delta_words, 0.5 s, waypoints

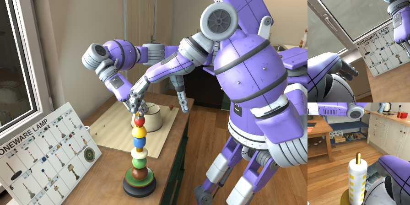R -42 353 690, 44 87 24, 48 0 -88, 50, tips 15 13 124, 24 77 126, 6 79 126, -10 40 66. L 23 240 475, 0 100 0, 100 0 -9, 96, tips 15 12 123, 21 -106 124, 4 -106 125, -13 -107 122. Base. Camera 722, 1 44 90, 100 -3 0

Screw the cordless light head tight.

R away 1 cw 1 close 18t501521497i499490499m500489497r500500496 L right 0 tipleft 1 B499500500
